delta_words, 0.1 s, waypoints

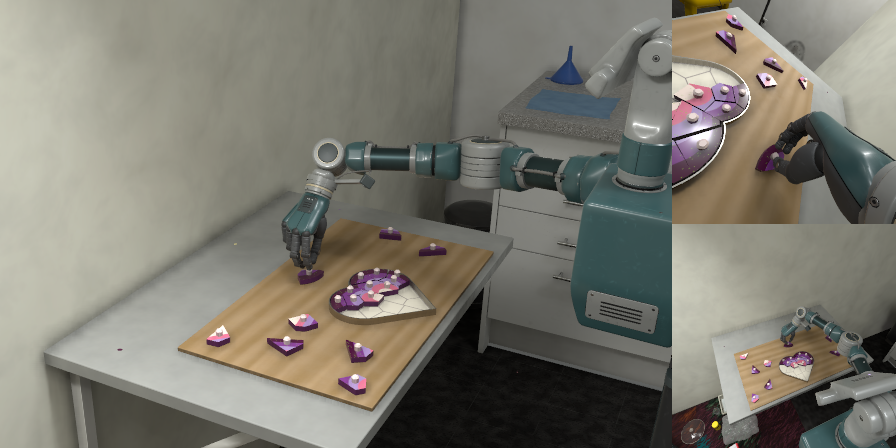R -41 798 1599, 0 100 0, -52 0 -86, 10, tips 15 35 124, 24 60 125, 6 61 125, -10 41 65, -21 39 59. Base. Camera 849, 1 41 91, 100 -2 0

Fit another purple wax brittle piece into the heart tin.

R left 2 down 2 ccw 1 open 5t500496501i500501501m500501501r500500501l500500501 B500499500
